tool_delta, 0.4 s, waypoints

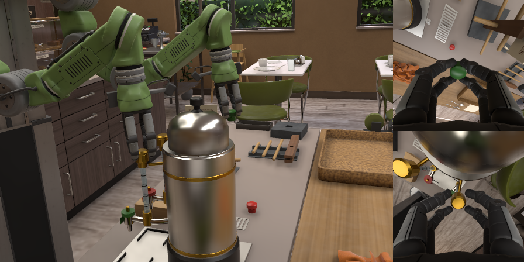R -134 289 820, 5 100 0, 27 -1 -96, 24, tips 18 -20 147, 18 20 147, -18 20 147, -18 -20 147. L 83 289 1103, 14 99 2, -12 0 99, 6, tips 19 10 145, 18 -12 145, -18 -11 146, -18 9 146. Base. Camera 1331, -1 29 96, 100 5 0

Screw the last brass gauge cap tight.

R484535447500500500502t500499500i500501500m500501500r500499500 L564458474500500500494t499491496i502514494m502513495r502486493 B500500500
